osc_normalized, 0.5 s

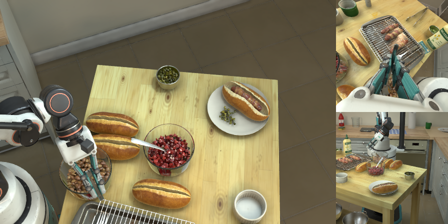R 301 -92 142, 8 -63 -77, -99 -13 0, 10. Camera 322 -596 1252, 18 49 -85, 93 -37 -1

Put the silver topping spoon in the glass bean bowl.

[-0.010, 0.077, -0.191, 0.137, 0.013, 0.001, 1.00]
